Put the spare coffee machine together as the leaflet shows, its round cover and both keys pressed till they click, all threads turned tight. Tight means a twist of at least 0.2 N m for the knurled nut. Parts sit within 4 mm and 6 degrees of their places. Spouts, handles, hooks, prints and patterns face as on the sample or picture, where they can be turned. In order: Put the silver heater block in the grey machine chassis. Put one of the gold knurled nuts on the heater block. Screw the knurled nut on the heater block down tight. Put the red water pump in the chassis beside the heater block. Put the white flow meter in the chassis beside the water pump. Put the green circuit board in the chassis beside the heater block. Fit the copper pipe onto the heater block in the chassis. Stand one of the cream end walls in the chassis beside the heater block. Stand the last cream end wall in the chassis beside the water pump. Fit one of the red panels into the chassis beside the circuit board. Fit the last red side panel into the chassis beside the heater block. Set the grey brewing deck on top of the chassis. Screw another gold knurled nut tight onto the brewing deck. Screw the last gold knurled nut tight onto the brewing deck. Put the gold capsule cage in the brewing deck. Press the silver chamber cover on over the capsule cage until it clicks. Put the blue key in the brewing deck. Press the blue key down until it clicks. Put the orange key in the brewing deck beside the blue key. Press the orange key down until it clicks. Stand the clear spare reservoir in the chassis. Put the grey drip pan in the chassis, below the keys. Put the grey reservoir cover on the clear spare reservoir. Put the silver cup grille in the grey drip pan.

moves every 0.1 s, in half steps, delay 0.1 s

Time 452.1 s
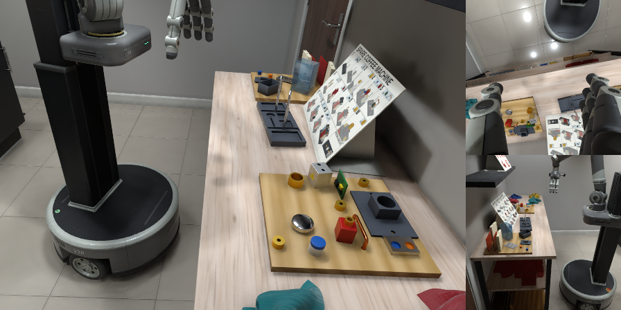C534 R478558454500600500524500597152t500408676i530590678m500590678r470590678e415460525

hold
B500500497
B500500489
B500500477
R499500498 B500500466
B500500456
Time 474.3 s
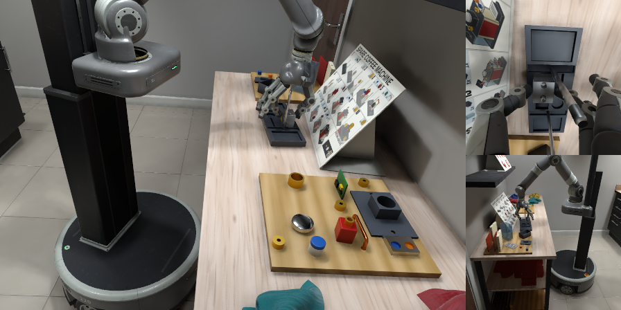C534 R558621497496600498400496493042t500466676i530595676m500531678r470595676e491485517

Ri500520487r500519488
Ri500515489r500512491
R500496500i500512491r500510492
R500484500i500507494r500507494
R497474500i500503497
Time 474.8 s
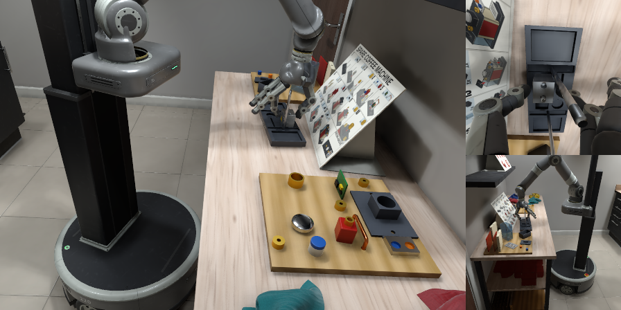C534 R558620497496600498400496493049t500463676i530621660m500535678r470620661e490485517

R497470500i500501499
R500474500i500505496
Ri500505496
hold
R502500499
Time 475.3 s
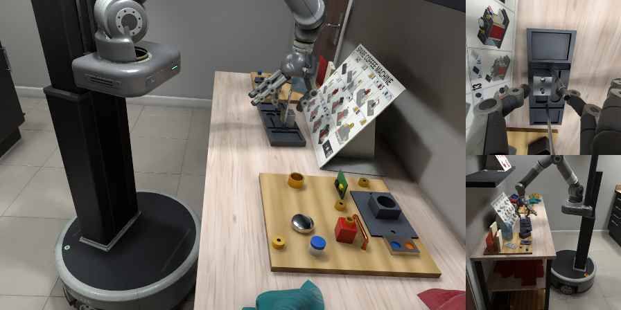C534 R558614497496600498400496493049t500463676i530624657m500535678r470624657e487482516

hold
hold
R499484498t500497500m500503500
R500466500t500495500m500505500
R498440501
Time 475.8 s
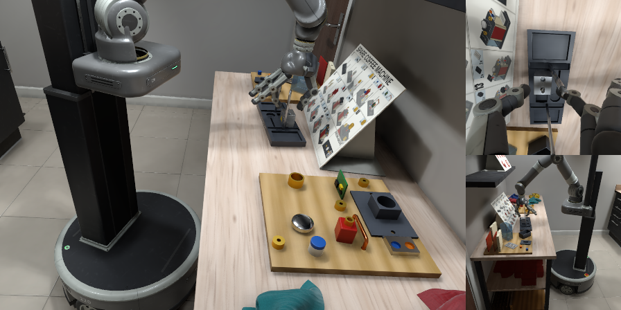C534 R558612497496600498400496493051t500462676i530623658m500536678r470624657e487481516

R499422496
R495414470500506500500
R493424440501514502500
R491454413501522502500
R489484393501526502500
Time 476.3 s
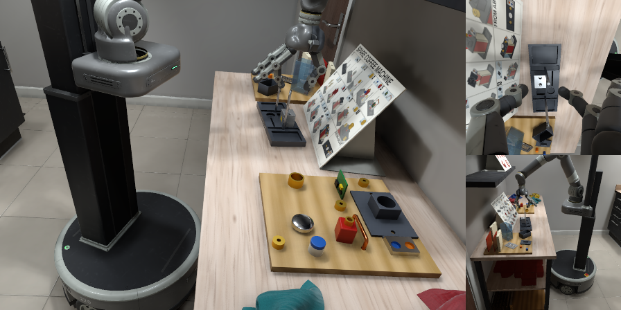C534 R557591488496600499400496500058t500458676i530623658m500540678r470624657e477473511

R488504386500526503500
R491512386498526501500
R500518387500526500500
R508522387500526500500
R515530389500524500500
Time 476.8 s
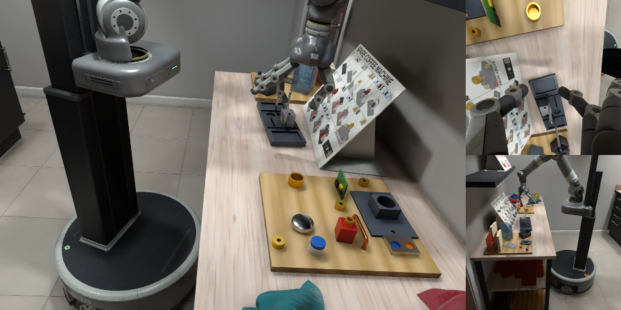C534 R556594456495600501403495525058t500458676i530623658m500540678r470624657e484475502

R522532394499524498500
R528534394499522498500
R533538395499520498500
R537540399499520498500
R540540402500520497500
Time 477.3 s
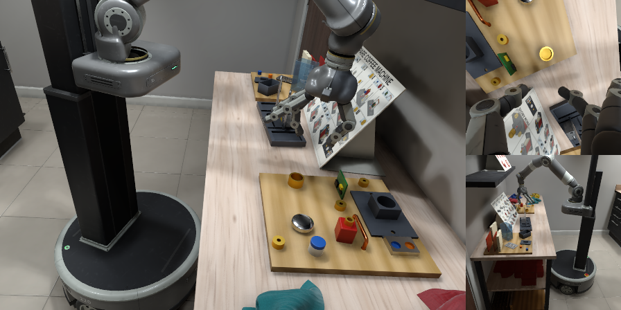C534 R563603426495600502411495546058t500458676i530623658m500540678r470624657e502488489

R543542402500520497500
R543542402499520498500
R538540412499518498500
R531538428500514497500
R520532453499508496500
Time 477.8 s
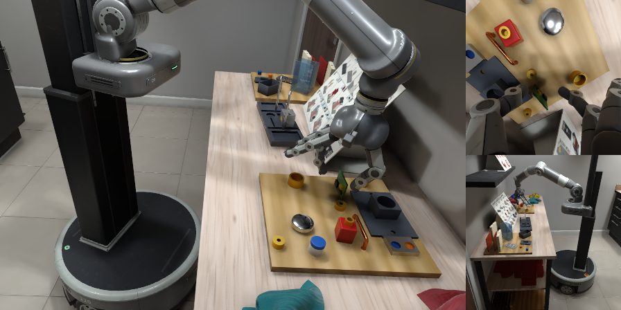C534 R574615400495600503421494561059t500458676i530623658m500540678r470624657e515510469

R512526477497504497500
R506512495499502498500
R503504500
hold
hold
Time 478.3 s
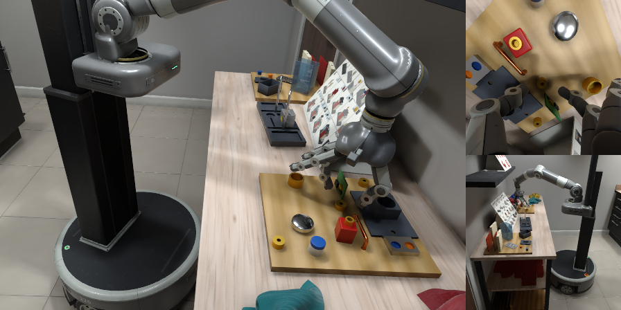C534 R576620396496600503423495564059t500458676i530623658m500540678r470624657e517517463

hold
hold
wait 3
R500508500t500508500m500491500
R498520501t500512500m500488500
R498528501m500488500
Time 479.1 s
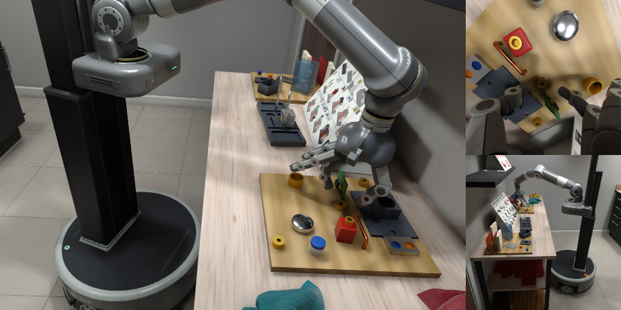C534 R576620396496600503423495564057t500459676i530623658m500539678r470624657e517517463

R498528501t500512500m500488500
R500526500t500512500m500488500
R500520500t500511500m500495500
R500510500t500505500m500494500
R500504500t500502499i500501499m500493498
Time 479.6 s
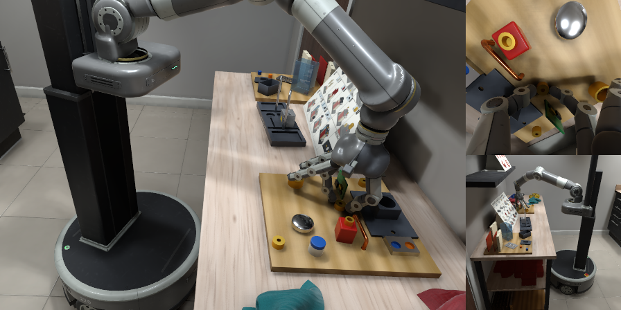C534 R576627396496600503423495564023t500476676i530623658m500522678r470624657e519521463

Rt500509496i500498502m500478492r500495504
Rt500518492i500494505m500467484r500493506
Rt500520491i500491507m500466483r500493506
Rt500522491i500490507m500466483r500492506
Ri500493505r500492506
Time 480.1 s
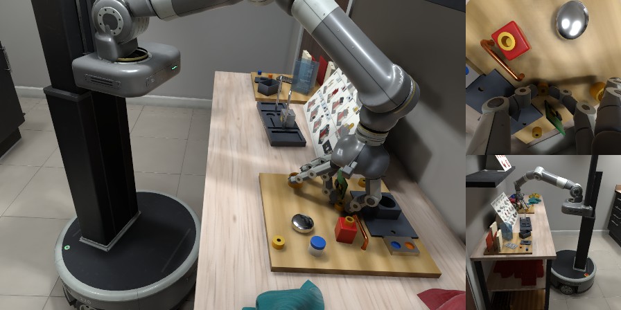C534 R576628396496600503423495564019t500477675i530617664m500519677r470619662e519521463

Rr500492506
Ri500501499r500492505
Ri500502499r500492505
Rr500493504
Rr500492504
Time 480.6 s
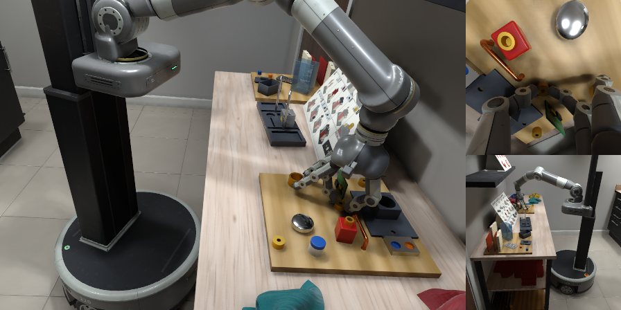C534 R576628396496600503423495564018t500477675i530605672m500519677r470607670e519521463

R500498500
R500486500r500494503
R500466503i500501499r500494502
R498436507
R495416515500498500500
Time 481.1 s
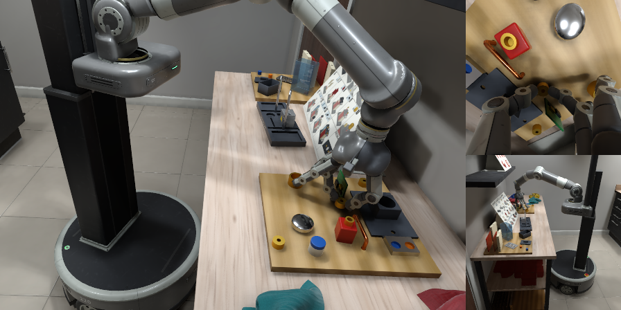C534 R576624396496600503423495564018t500477675i530607671m500519677r470598675e518519463

R485416544500490500500
R477428578500482500500
R472442599498480501500e461418571
R468456607500478503500
R468462610501476502500
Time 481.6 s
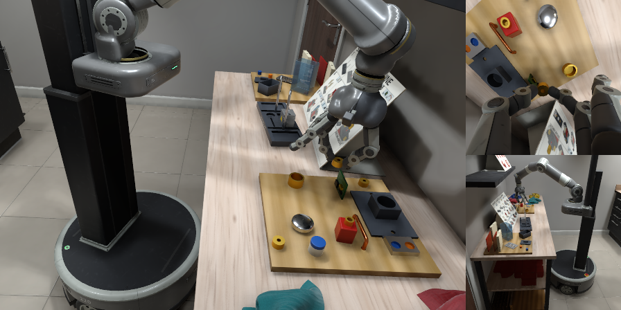C534 R571604412497600502417496555018t500477675i530603673m500519677r470594676e510499477

R468464613501476502500
R466462611500478503500
R466462611500478503500
R468464610501476502500
R468464610503476503500
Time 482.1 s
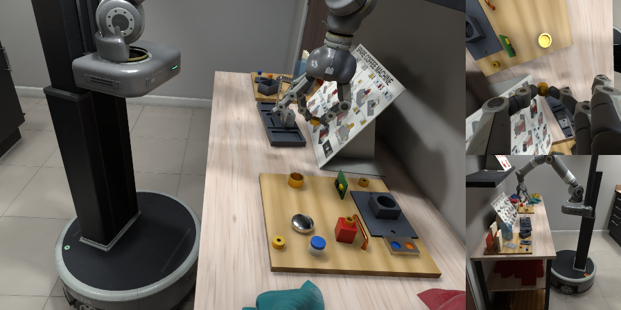C534 R562593442497600501406497535018t500477675i530603673m500519677r470594676e493481495

R466464611500478503500
R466464611500478503500
R466462611501476502500
R468462610501476502500
R468466610501478502500
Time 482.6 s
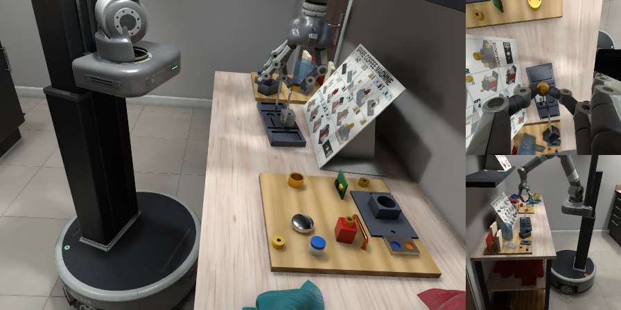C534 R553583473496600500401496513018t500477675i530603673m500519677r470594676e473469504

R474474610501478502500
R492510594501478502500
R513552573501482502500
R534584537501490502500
R545600503
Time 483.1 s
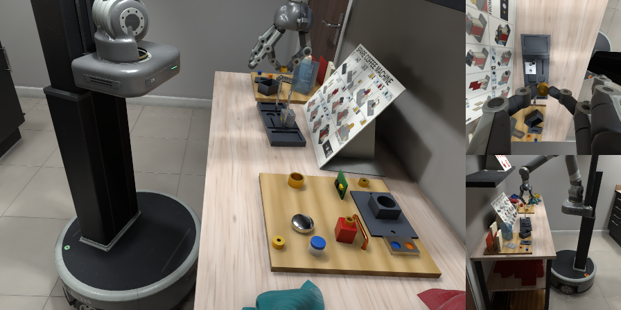C534 R549583500496600499400496493018t500477675i530603673m500519677r470594676e465467509

R542600487
R532590488502500499500
R518566493
R506542495
R500520494
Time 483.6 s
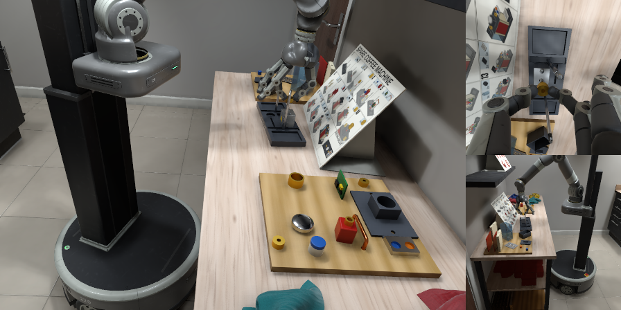C534 R558608500495600500401495491018t500477675i530603673m500519677r470594676e484479516

R499506498
hold
hold
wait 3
R500502500
R500506500
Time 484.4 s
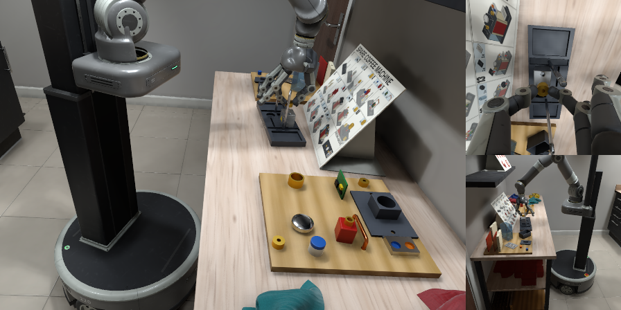C534 R558610499496600500401496491018t500477675i530603673m500519677r470594676e485480516

R500510500
R500512500
R500510500
R500510500
hold
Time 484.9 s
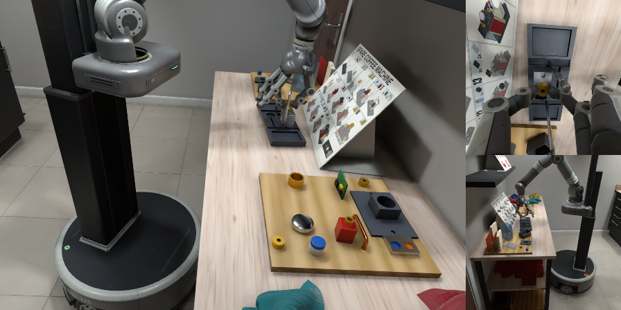C534 R558613499495600500401495491018t500477675i530603673m500519677r470594676e487481516

R499504498
R502504499t500515494m500472486
Rt500514495m500471486
hold
hold
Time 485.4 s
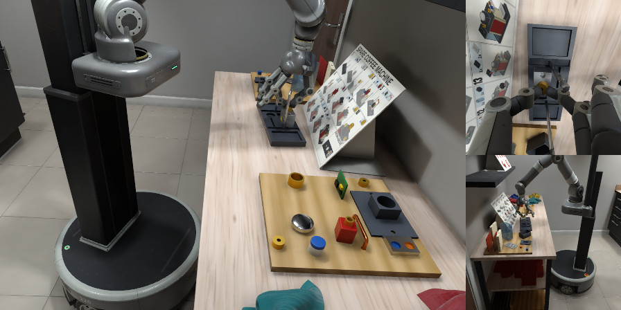C534 R558613499496600500400496491006t500485672i530603673m500514676r470594676e486481516

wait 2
R500500500t500512495m500472486
R500492500t500511495m500474487
Rt500511495m500477488
Rt500509496m500484492r500500501
Rt500506497m500487494
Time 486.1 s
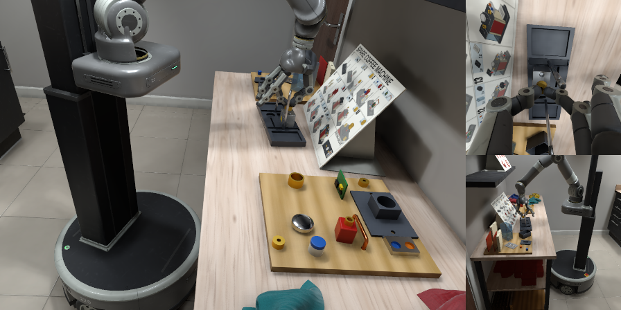C534 R557611499496600500400496491003t500485673i530603673m500511675r470594676e485480516

Rt500504498m500489495
Rt500502499m500492496
Rm500492497
Rm500493497
Rm500492497
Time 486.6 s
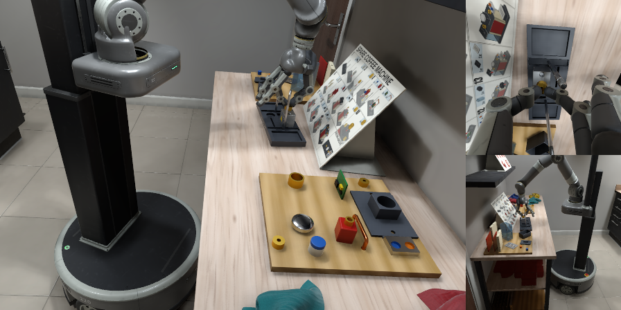C534 R557611499495600500401495491003t500485673i530603673m500511675r470594677e486480516

hold
Rt500501500
Rm500493497
Rt500500501
Rt500499501m500494498
Rt500498501m500495498
R503500500t500497501m500497499
Rt500495501i500506496m500499499r500502499
Rt500494502i500508495m500501500r500506497
Ri500510493m500502500r500509495
Rt500497501i500506496m500500499r500509495
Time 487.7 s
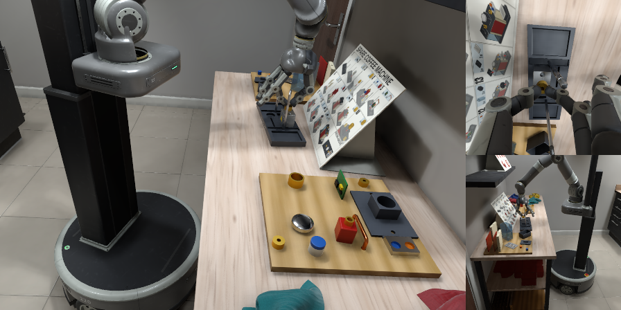C534 R558611499495600500401495491007t500483674i530605673m500513676r470596676e486480516

Rt500497501i500505496m500502500r500511494
Rt500495501i500513490m500506501r500517489
Rt500494501i500512491m500510502r500518487
Rr500515488
hold
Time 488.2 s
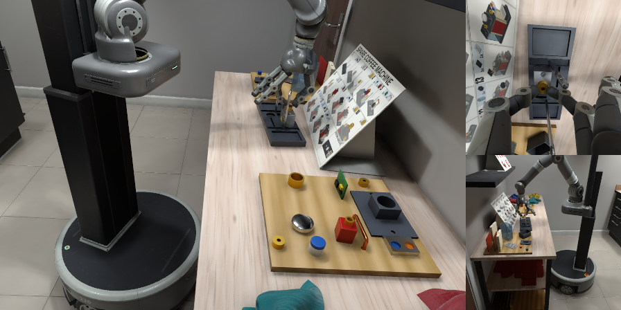C534 R558611499496600500401496491018t500477675i530615665m500518677r470616664e486481516

Ri500505495
R500502500499500496500i500505495
R500506500499500490500
R500504500
hold
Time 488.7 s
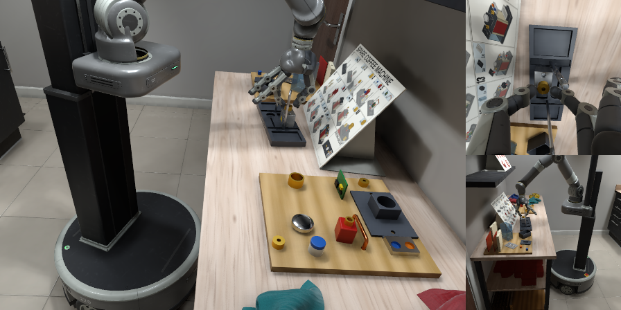C534 R558612499499600500400499491026t500475676i530620661m500524678r470624657e485480516

hold
hold
hold
hold
R500508500
R500514500
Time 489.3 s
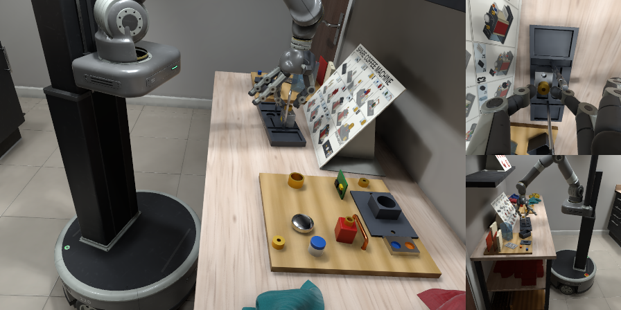C534 R558612499500600500400500491026t500475676i530620661m500524678r470624657e484480516

R500510500
R500504500
hold
hold
hold
hold
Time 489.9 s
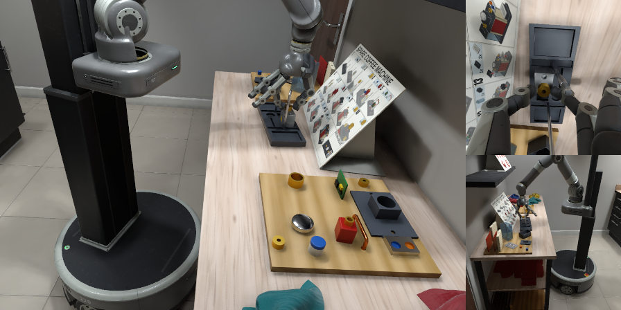C534 R558614499500600500400500491026t500474676i530620661m500524678r470624657e486480516

hold
R485500513
R474500519
R484498490
R499500456
R522502458t500506499
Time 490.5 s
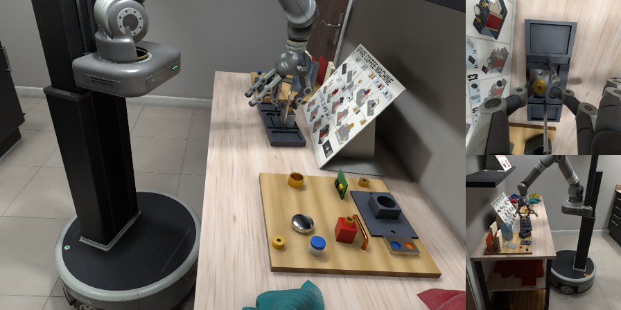C534 R556614499500600500400500491032t500469677i530620661m500524678r470624657e483479517

R536500490t500507498
R527500532t500503499
R502500551t500501500
R476498539t500499500m500494499
R461500507m500492498
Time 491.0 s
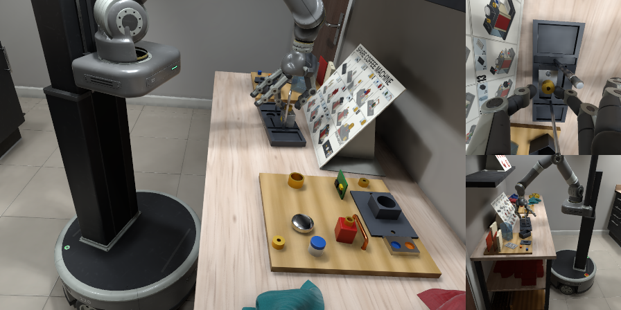C534 R559614502500600500400500491030t500475676i530620661m500528679r470624657e487482518

R473500468m500497499
R497498447m500499500
R522502458t500504499m500501500
R536500490t500507499
R527500532t500503500
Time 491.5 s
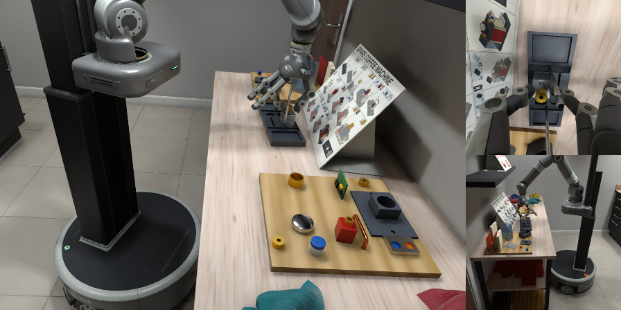C534 R559614495500600500400500491028t500472676i530620661m500523678r470624657e486480515

R503500553
R477498541m500495499
R461500507m500492499
R473500468m500497500
R497500447m500499500
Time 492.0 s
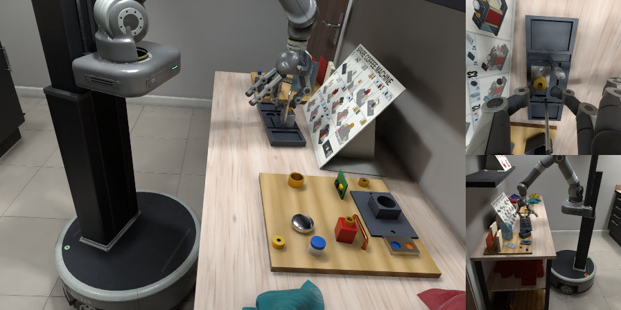C534 R555614502500600500400500491028t500472677i530620661m500524678r470624657e483480518

R522502458m500501500
R536500490t500506498
R526500530t500503499
R503500553t500501500
R477498541m500495499
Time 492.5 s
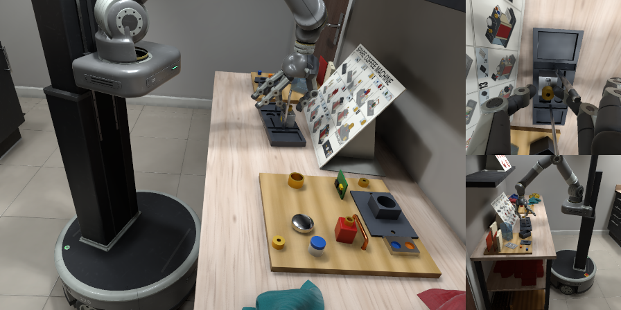C534 R560614499499600500400499491033t500474676i530620661m500530679r470624657e487482517

R463500509m500492498
R473500468m500497500
R497498447m500499500
R522502458m500501500
R536500490t500506498
